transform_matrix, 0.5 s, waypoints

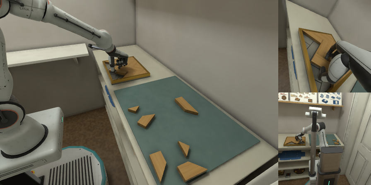R 579 345 879, 0 1 -100, 72 70 0, 22, tips 24 37 155, 24 95 157, 9 64 89, -14 60 80, -31 59 73. Base. Camera 398 -493 1326, 31 73 -61, 92 -39 0
matrix: -0.697 0.717 -0.002 0.579 0.717 0.697 0.009 0.345 0.007 0.005 -1.000 0.879; gripper: 0.022; thumb: 0.024 0.037 0.155; index: 0.024 0.095 0.157; middle: 0.009 0.064 0.089; ring: -0.014 0.060 0.080; little: -0.031 0.059 0.073
base: 0.000 0.000 0.000

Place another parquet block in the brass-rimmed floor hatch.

matrix: -0.688 0.726 0.009 0.581 0.726 0.688 0.012 0.347 0.003 0.015 -1.000 0.871; gripper: 0.005; thumb: 0.025 0.051 0.150; index: 0.026 0.081 0.151; ring: -0.014 0.060 0.079; little: -0.030 0.059 0.073
